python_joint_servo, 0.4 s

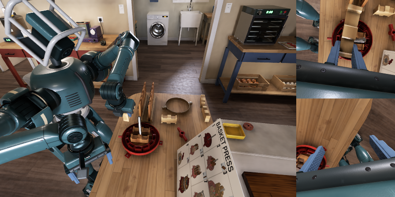R joints 134 61 -124 118 -70 85 85, 385 -272 1004, 1 1 -100, -57 -82 -1, 106. L joints 125 -5 -111 86 -53 99 -4, 368 -7 1026, -6 43 -90, 99 15 0, 25. Torso joints 342. Base. Camera 665 -440 1504, -31 73 -61, 93 38 -2
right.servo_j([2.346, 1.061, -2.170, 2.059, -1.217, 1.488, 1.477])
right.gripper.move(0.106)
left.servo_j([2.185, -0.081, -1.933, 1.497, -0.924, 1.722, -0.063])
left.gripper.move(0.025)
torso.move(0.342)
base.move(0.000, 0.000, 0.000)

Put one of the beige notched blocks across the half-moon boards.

right.servo_j([2.346, 1.062, -2.170, 2.059, -1.217, 1.488, 1.477])
left.servo_j([2.014, -0.141, -2.045, 1.443, -0.996, 1.590, 0.033])
left.gripper.move(0.012)
